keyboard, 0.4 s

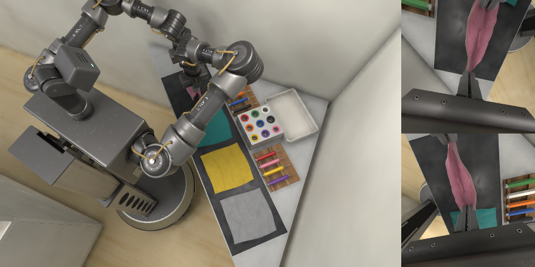R -80 1042 608, 0 100 1, 93 0 38, 2. L -130 1043 731, 0 100 0, -93 0 -38, 3. Base. Camera 1969, -5 93 35, 100 6 0

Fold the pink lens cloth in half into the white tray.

R> a2 r10 w4 q4 z2 L> a10 r9 s1 q4
